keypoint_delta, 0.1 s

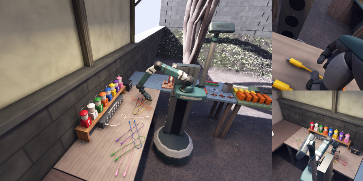R 174 953 1368, 13 98 17, 80 0 -59, 10, tips 17 29 106, 17 65 108, 6 43 74. Base. Camera 1752, 1 51 86, 100 -2 0

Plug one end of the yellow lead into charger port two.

R502501501496499504503500498t500499501i500500500m500500500
